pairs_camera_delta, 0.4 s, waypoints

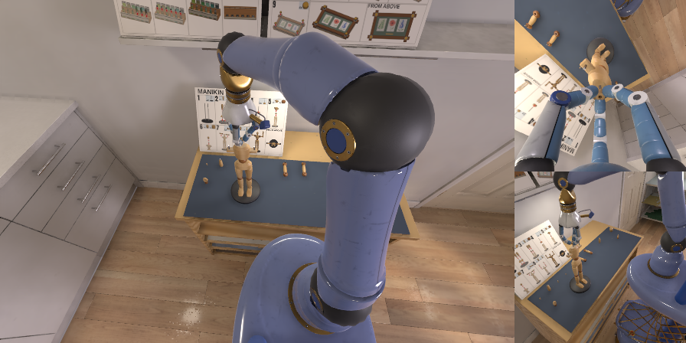R -50 -102 620, -3 55 84, -95 24 -18, 10, tips 0 -12 146, 10 6 146, -13 7 147. Base. Camera 789, 0 -57 -82

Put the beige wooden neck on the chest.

position x=+0 y=+7 z=+10 grip=-10 thumb thumb_x=+0 thumb_y=+6 thumb_z=-3 index index_x=-5 index_y=-4 index_z=-3 middle middle_x=+8 middle_y=-5 middle_z=-4
